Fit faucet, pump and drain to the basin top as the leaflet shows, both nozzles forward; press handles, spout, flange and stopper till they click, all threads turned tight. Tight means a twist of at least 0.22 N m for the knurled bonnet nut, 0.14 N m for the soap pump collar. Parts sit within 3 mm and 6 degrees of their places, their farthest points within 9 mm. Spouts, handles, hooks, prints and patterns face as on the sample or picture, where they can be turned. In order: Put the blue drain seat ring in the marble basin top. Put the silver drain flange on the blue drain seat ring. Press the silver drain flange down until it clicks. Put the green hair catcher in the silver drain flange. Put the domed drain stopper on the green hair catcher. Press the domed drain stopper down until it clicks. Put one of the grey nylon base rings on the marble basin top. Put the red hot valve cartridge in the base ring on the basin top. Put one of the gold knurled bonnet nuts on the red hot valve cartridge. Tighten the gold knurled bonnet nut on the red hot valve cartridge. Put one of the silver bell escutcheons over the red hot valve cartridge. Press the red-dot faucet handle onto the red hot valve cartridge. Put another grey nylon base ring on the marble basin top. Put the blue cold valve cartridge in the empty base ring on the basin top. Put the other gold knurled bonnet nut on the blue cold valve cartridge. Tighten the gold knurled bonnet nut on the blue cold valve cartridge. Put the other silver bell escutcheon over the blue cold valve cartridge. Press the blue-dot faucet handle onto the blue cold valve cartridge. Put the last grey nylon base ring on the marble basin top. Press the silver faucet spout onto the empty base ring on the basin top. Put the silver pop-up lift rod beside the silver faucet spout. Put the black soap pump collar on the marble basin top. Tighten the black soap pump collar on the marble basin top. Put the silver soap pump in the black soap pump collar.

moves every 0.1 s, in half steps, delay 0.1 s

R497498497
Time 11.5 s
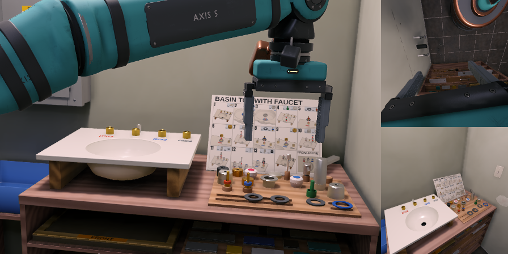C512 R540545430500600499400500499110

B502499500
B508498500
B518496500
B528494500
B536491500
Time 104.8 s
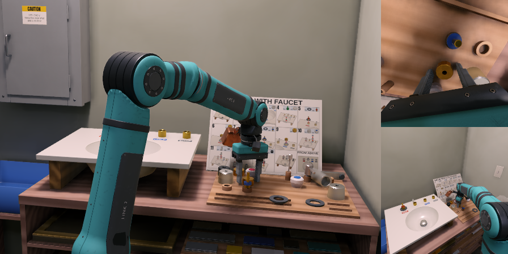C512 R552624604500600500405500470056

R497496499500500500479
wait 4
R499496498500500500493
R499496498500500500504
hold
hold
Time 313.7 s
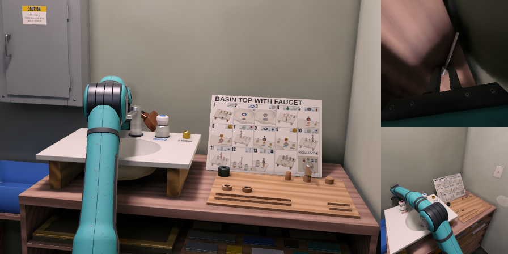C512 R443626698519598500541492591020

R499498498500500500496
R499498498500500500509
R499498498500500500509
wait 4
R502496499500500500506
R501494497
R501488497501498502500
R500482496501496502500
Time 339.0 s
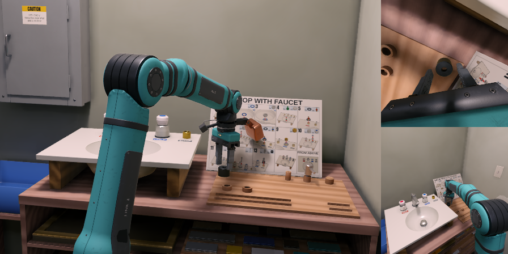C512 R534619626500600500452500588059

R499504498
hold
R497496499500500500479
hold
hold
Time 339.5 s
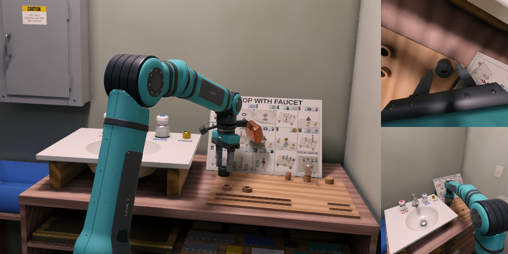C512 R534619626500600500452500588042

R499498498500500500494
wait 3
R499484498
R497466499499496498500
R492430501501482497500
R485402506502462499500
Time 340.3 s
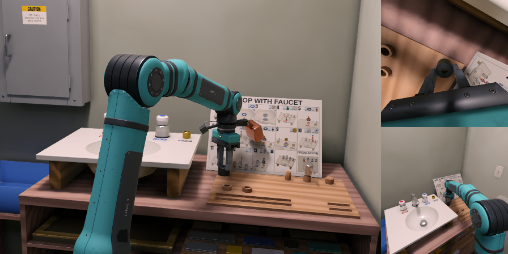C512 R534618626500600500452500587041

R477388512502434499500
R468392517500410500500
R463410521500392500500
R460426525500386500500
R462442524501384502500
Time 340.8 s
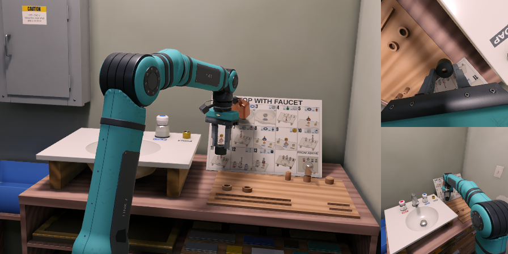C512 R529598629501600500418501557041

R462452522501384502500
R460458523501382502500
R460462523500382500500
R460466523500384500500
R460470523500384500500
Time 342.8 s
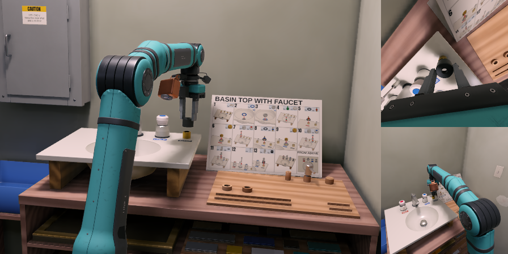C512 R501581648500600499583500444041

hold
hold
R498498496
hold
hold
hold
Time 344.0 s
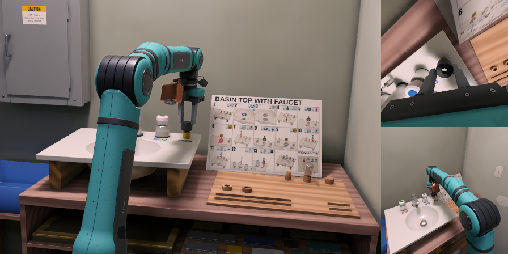C512 R500584649500600500587500451041

R499512498
R499512498
R499512498
R499512498
R498512496
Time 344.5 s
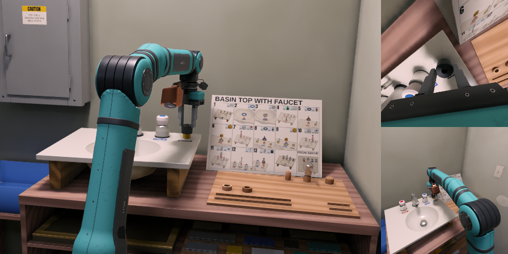C512 R500587649500600500587500451041

R498512496
R498512496
R498510496
hold
hold
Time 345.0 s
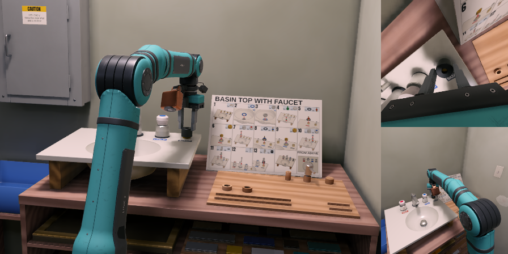C512 R500590649500600500587501451041

R498496496500500500500
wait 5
R500498496498516501500
R500498496498534501500
R500498496498570501500
R500498496497600499500
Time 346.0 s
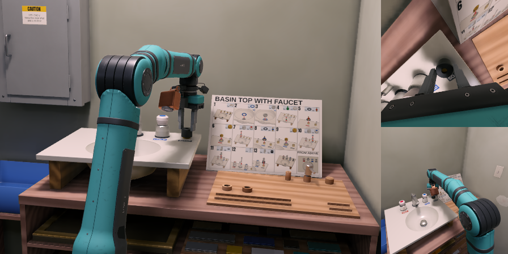C512 R500590649499600500582501442041

R498498496497622499500
R498498496497632499500
R498498496497634499500
R500498496497636499500
R500498496498636501500
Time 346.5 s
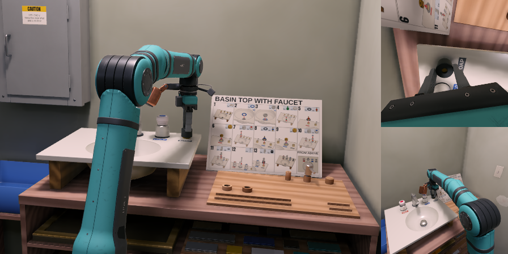C512 R500590649500600500510501401041

R500498496498632501500
R500498496498608501500
R498498496497580499500
R498498496497556499500
R498498496497548499500
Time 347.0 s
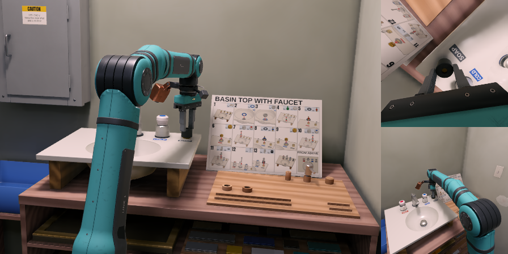C512 R500590649500600501438501422041

R498498496498546501500
R499498498498550501500
R501498497498572501500
R501498497498600501500
R499498498500622500500
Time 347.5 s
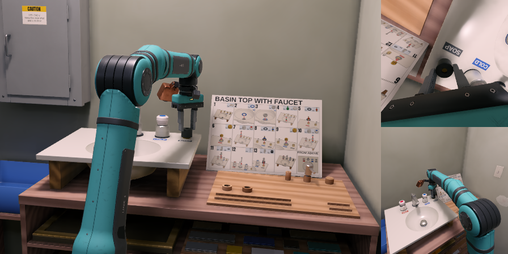C512 R500590649500600500413501451041

R499498498500628500500
R499498498500608500500
R499498498500576500511
R501498497500530500500
R499498498500486500500
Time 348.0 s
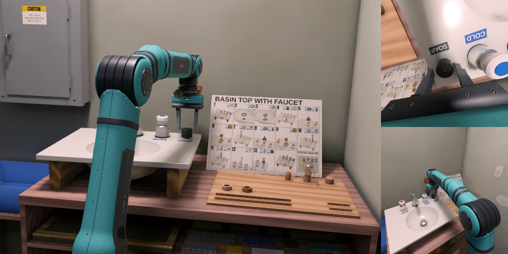C512 R500590649500600500403500524052

R498498496500438500500
R497498497500400500500
R497498497501378502500
R497496499503368501500
R499496498503366501500
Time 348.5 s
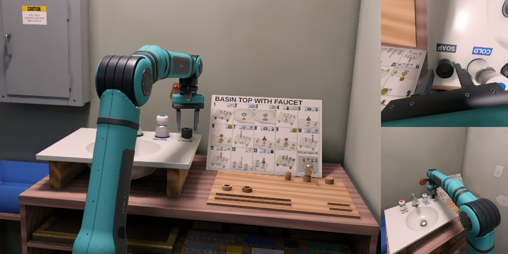C512 R500591649500600500404500472052

R499496498502366499500
R499496498500366500500
R497498499500366500500
R497498499500366500500
R499498498500366500500
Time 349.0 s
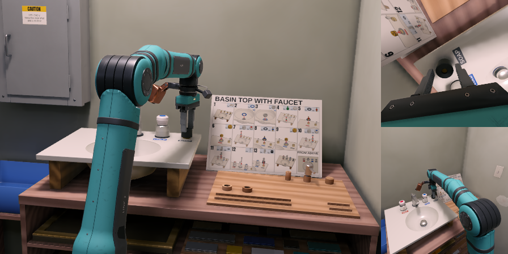C512 R500590649500600500467500406052

R498496496500366500500
R499496498500366500500
R499498498500366500500
R499498498500372500500
R497498499500394500500
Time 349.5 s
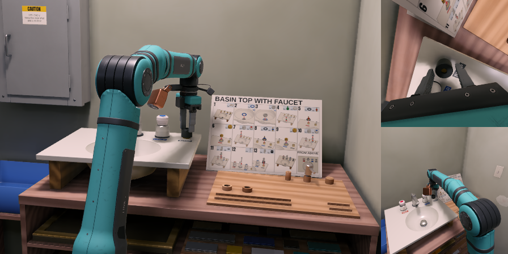C512 R500591649499600500565501424052

R497496497500426500485
R497496497499472498500
R498498496499514498500
R501498497499562498500
R499498498500600500500
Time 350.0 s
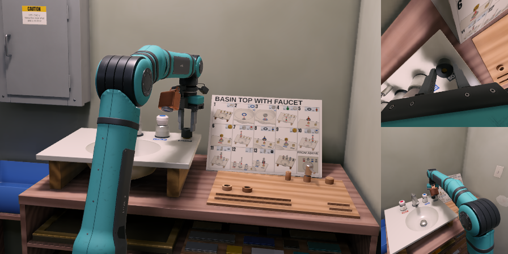C512 R500590649499600500582500443041

R501498497500624500495
R501498497499634498500
R501498497499636498500
R501496497497636499500
R500496496498636501500
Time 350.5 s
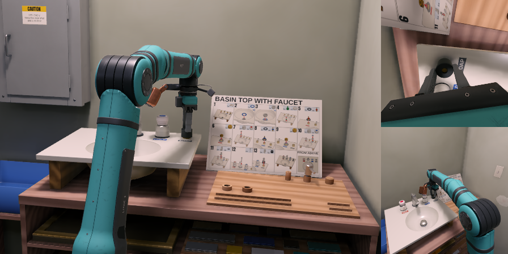C512 R500591649500600500511500401041

R500496496500632500500
R500496496499608498500
R501496497499582498500
R501496497499558498500
R501496497500550500500
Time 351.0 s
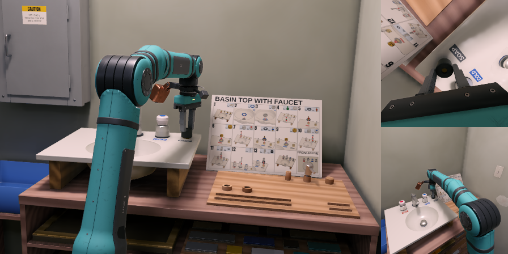C512 R500591649500600500435500424041

R500496496500546500500
R500496496500552500500
R500496496497574499500
R500496496497602499500
R500496496497624499500
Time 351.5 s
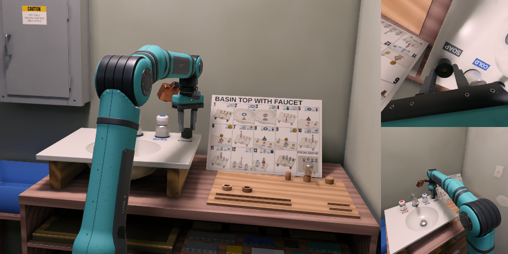C512 R500591649500600501413500451041

R501496497500630500500
R501496497500608500500
R501496497500576500512
R501496497499530498500
R499496498499490498500
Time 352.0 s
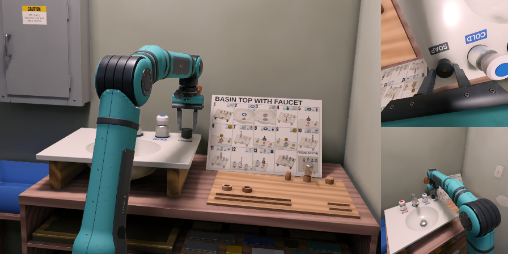C512 R500591649500600500403500523052

R497498499500440500500
R497498499500402500500
R499498498500378500500
R498498496502368499500
R497498497502366499500
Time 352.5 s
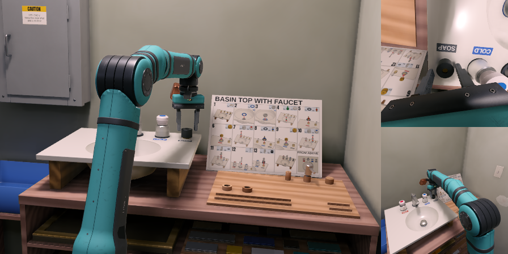C512 R500591649500600500404500472053

R497498497501366502500
R497496499500366500500
R499496498500366500500
R499496498500366500500
R499496498500366500500
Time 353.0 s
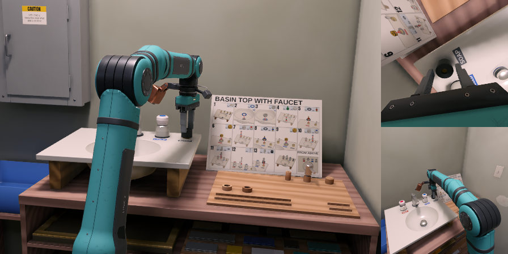C512 R500591649500600500467501405053

R499498498500366500500
R497498499500366500500
R497498497500366500500
R497496497500372500500
R499498498500394500500
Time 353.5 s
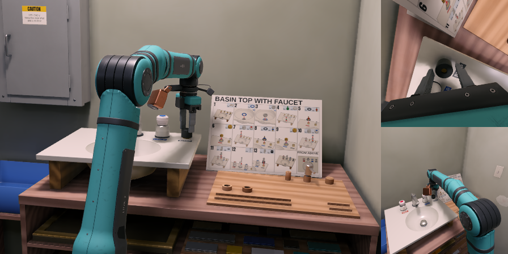C512 R500591649500600500558501419053

R499496498500424500500
R499498498499458498500
hold
hold
hold
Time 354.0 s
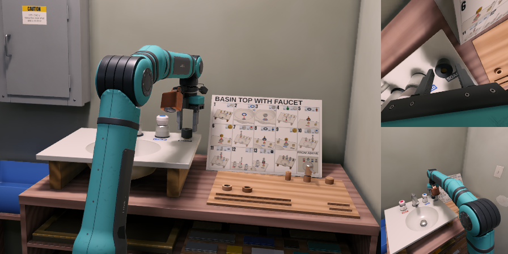C512 R500591649500600500587500451053

R497496499500500500500
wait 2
R499498498500514500485
R499498498500534500500
R499498498500568500500
R501498497500600500500
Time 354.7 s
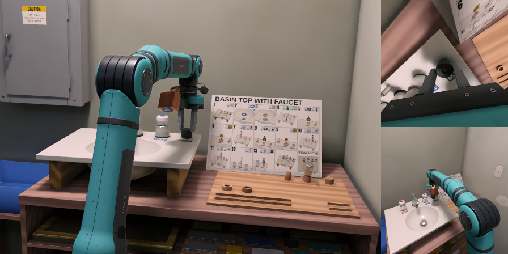C512 R500591649500600500582500442042

R501498497500622500500
R501498497500628500494
R501498497500606500500
R501498497499580498500
R501498497499558498500
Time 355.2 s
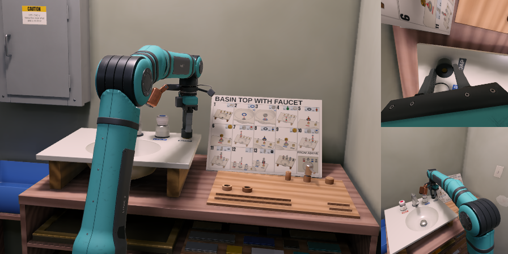C512 R500591649499600500513500401041

R501498497499548498500
R501498497499546498500
R501498497499550498500
R501498497499574498500
R501498497500600500500
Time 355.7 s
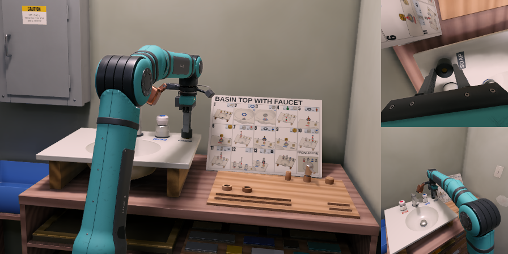C512 R500591649500600500477500403041

R501498497500622500500
R501498497498632501500
R501498497498634501500
R501496497498630501500
R500496496497606499500
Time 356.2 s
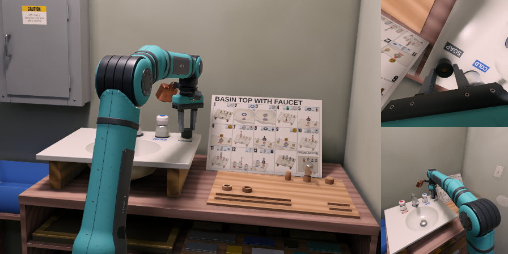C512 R500591649500600500410500457042

R501496497499580498500
R501496497500558500500
R501496497500548500500
R501496497500546500500
R501496497500546500500
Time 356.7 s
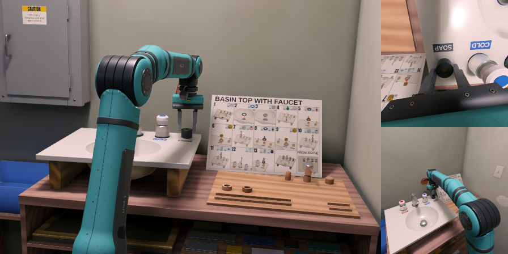C512 R500591649500600500400500499041

R501496497500546500500
R501496497500542500511
R501496497500516500500
R501498497500484500500
R501498497500438500500
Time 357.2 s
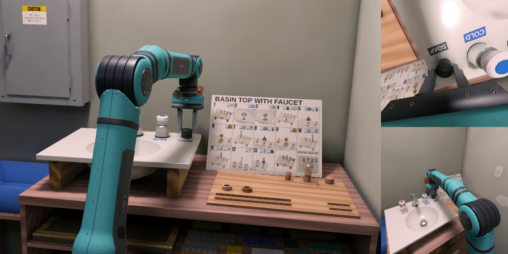C512 R500591649500600500403500524041

R501498497500402500500
R501498497500378500500
R498498496500368500500
R497496497500366500500
R497496497500366500500
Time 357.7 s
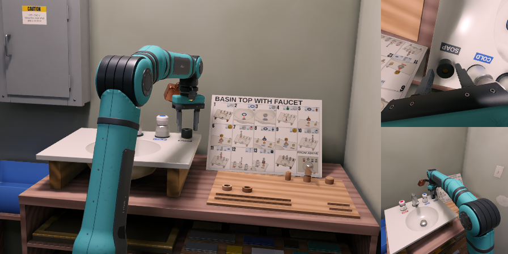C512 R500591649500600500416500446052

R497496499500366500500
R499498498501366502500
R499498498501366502500
R499498498501366502500
R499496498500366500500
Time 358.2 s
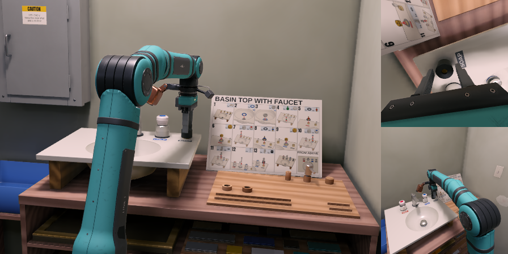C512 R500591649500600500486500401052

R497496499500366500500
R497496499500366500500
R497498499500372500500
R499498498502394499500
R499498498502426499485
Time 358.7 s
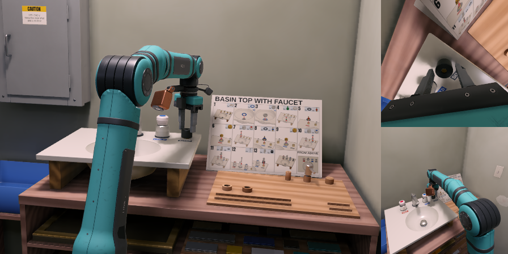C512 R500591649499600500572500430052

R498496496500472500500
R498496496499514498500
R500496496499562498500
R500496496499600498500
R500496496497624499494
